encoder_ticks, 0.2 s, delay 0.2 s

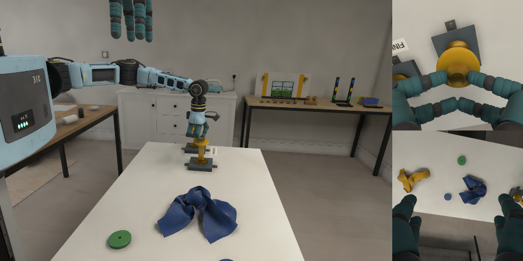R joints 156 21 -119 77 147 -107 -42, 395 -112 502, 0 0 -100, 0 100 0, 112, tips 19 -66 131, 19 66 131, -19 66 131, -19 -66 131. L joints 93 49 -103 72 -85 80 -94, 560 340 113, 0 1 -100, -44 -90 -1, 19, tips 19 17 109, 19 -18 109, -19 -7 104, -19 7 104. Torso joints 690. Base. Camera 471 -587 475, 8 94 -32, 100 -8 3
3821,2292,694,2922,3722,835,1567,112,19,-66,131,19,66,131,-19,66,131,-19,-66,131,3106,2610,877,2873,1077,2962,982,19,19,17,109,19,-18,109,-19,-7,104,-19,7,104,690,0,0,2048

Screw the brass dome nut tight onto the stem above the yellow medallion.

3820,2292,694,2921,3722,835,1567,112,19,-66,131,19,66,131,-19,66,131,-19,-66,131,3080,2577,911,2781,1077,2973,244,4,19,8,104,19,-3,99,-19,-5,103,-19,5,102,690,0,0,2048
